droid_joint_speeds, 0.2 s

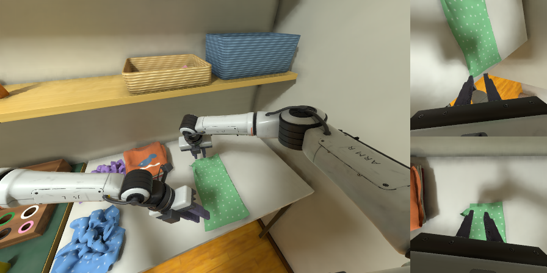R joints 85 11 -103 69 -111 74 71, 605 -87 871, 31 -16 -94, -14 -98 12, 31. L joints 85 30 -111 116 -98 37 76, 331 -42 872, -7 -55 -83, -14 -82 56, 31. Torso joints 399. Base. Head -12 40. Camera 153 -17 1377, 75 -16 -64, -21 -98 0

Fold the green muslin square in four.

[0.01, 0.38, 0.10, 0.36, 0.05, 0.04, 0.55, 0.70, 0.33, -0.24, 0.08, -0.20, 0.54, 0.47, -0.61, 0.70, 0.005, 0.000, 0.000, 0.00, 0.00, 0.00]
